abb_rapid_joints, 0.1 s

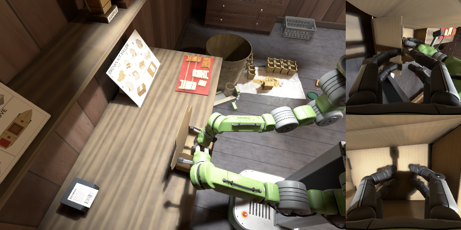R joints -21 -12 78 37 29 -105 149, 562 -26 25, 29 4 -96, -8 -99 -7, 26, tips 18 -21 146, 18 21 147, -18 21 146, -18 -21 146. L joints 6 -11 96 27 85 -131 145, 542 97 166, 12 -57 -81, -3 -82 58, 23, tips 19 20 146, 18 -19 146, -18 -21 147, -18 19 146. Torso joints 676. Base. Camera 539 446 996, 17 -54 -83, -96 -26 -3
T_ROB_R: MoveAbsJ [-21.3,-11.8,77.7,37.0,29.2,-104.6,149.3], vmax, fine, tool0;
T_ROB_R: g_MoveTo 25.7;
T_ROB_R: Set_thumb [18.5,-20.8,146.4];
T_ROB_R: Set_index [18.4,21.0,146.7];
T_ROB_R: Set_middle [-18.4,20.9,146.4];
T_ROB_R: Set_ring [-18.4,-21.5,146.5];
T_ROB_L: MoveAbsJ [5.6,-11.4,96.4,27.1,84.9,-131.5,144.7], vmax, fine, tool0;
T_ROB_L: g_MoveTo 22.6;
T_ROB_L: Set_thumb [18.8,19.6,146.0];
T_ROB_L: Set_index [18.4,-18.9,146.2];
T_ROB_L: Set_middle [-18.4,-20.6,147.1];
T_ROB_L: Set_ring [-18.4,19.1,146.3];
Set_torso [676.4];
Set_base [0.0,0.0,0.0];

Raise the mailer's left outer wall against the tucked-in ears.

T_ROB_R: MoveAbsJ [-21.0,-12.8,76.6,37.5,28.7,-103.0,148.3], vmax, fine, tool0;
T_ROB_R: g_MoveTo 25.9;
T_ROB_R: Set_thumb [18.5,-21.0,146.4];
T_ROB_R: Set_index [18.4,20.7,146.0];
T_ROB_R: Set_middle [-18.4,47.8,150.5];
T_ROB_R: Set_ring [-18.4,-21.1,146.4];
T_ROB_L: MoveAbsJ [8.9,-7.1,96.4,25.7,91.3,-139.2,149.4], vmax, fine, tool0;
T_ROB_L: g_MoveTo 23.9;
T_ROB_L: Set_thumb [18.8,20.1,146.1];
T_ROB_L: Set_index [18.4,-19.9,146.5];
T_ROB_L: Set_middle [-18.4,-21.7,148.6];
T_ROB_L: Set_ring [-18.4,20.0,146.4];
Set_torso [675.6];
Set_base [0.1,0.1,0.0];
